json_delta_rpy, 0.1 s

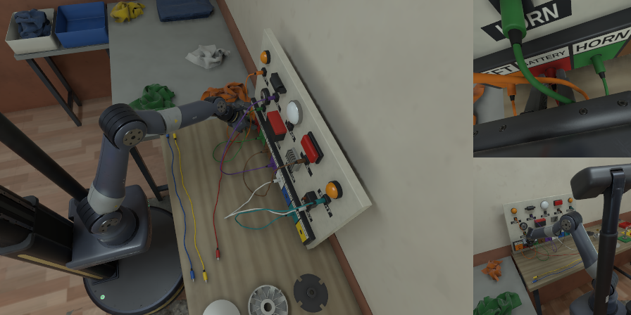R 675 232 72, 72 2 -69, 1 -100 -1, 17. Base. Camera 393 -395 925, 17 49 -86, 96 -27 4

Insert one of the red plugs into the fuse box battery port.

{"arm": {"grip": 0.21}, "base": {"forward": -0.5, "left": -0.1, "turn_left": 0.0}}
